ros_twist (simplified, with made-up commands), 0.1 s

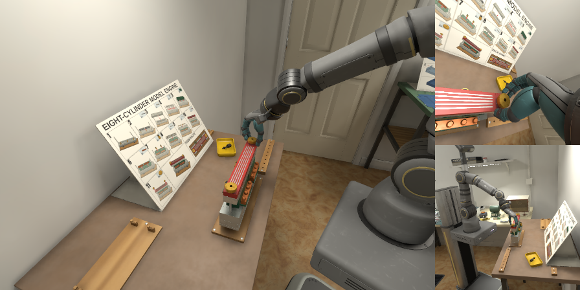R 445 31 170, -2 0 -100, 95 -31 -2, 34, tips 13 16 105, 20 62 105, 5 63 106. Base. Camera 151 532 521, 55 -63 -54, -76 -65 -1

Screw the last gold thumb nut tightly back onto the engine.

twist: {linear: {x: 0.000, y: -0.003, z: 0.004}, angular: {x: 0.00, y: 0.00, z: 1.01}}
gripper: {position: 0.034}
thumb: {thumb_x: 0.000, thumb_y: 0.000, thumb_z: 0.000}
index: {index_x: 0.000, index_y: 0.000, index_z: 0.000}
middle: {middle_x: 0.000, middle_y: 0.000, middle_z: 0.000}
cmd_vel: {linear: {x: 0.000, y: 0.000}, angular: {z: 0.00}}
